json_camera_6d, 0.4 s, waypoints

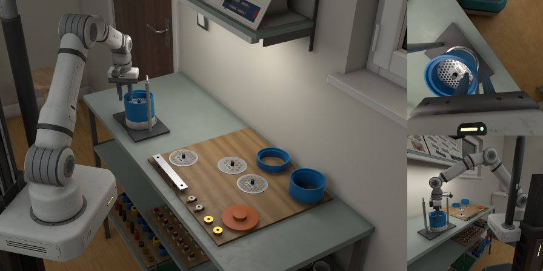R -305 -150 2018, 0 83 55, -100 -4 6, 28. Base. Camera 1099, 0 -84 -54
{"arm": {"position": [-0.305, -0.150, 2.018], "rotation": [-0.075, 0.550, -0.832, -0.997, -0.043, 0.061], "gripper": 0.028}, "base": [0.000, 0.000, 0.000]}

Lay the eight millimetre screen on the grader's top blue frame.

{"arm": {"position": [-0.297, -0.171, 2.000], "rotation": [-0.083, 0.545, -0.834, -0.997, -0.047, 0.069], "gripper": 0.028}, "base": [0.000, 0.000, 0.000]}
